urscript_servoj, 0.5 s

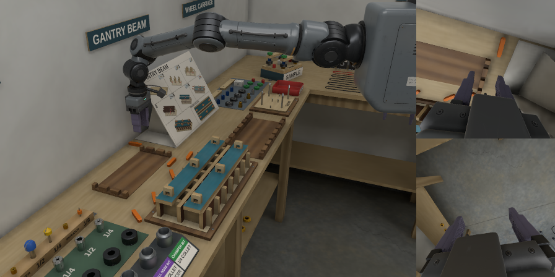R joints 21 3 -16 87 28 -109 13, 534 -197 853, 0 0 -100, -43 -90 0, 94. L joints 22 99 -61 48 -65 31 124, 153 852 960, 0 0 -100, 97 -25 0, 46. Torso joints 449. Base. Camera -1068 477 1551, 88 9 -46, 10 -99 -1
servoj([0.3716, 0.0528, -0.2792, 1.5136, 0.4813, -1.8948, 0.2329]) # right
rq_move(0) # right
servoj([0.3834, 1.7242, -1.0563, 0.8329, -1.1376, 0.5425, 2.1653]) # left
rq_move(131) # left
set_torso([0.449])
set_base([0.000, 0.000, 0.0000])

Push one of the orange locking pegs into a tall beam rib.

servoj([0.3722, 0.0537, -0.2795, 1.5151, 0.4818, -1.8970, 0.2326]) # right
servoj([-0.2102, 1.6722, -0.4923, 0.6767, -1.1649, 0.5966, 2.1052]) # left
set_base([0.000, 0.000, 0.0001])
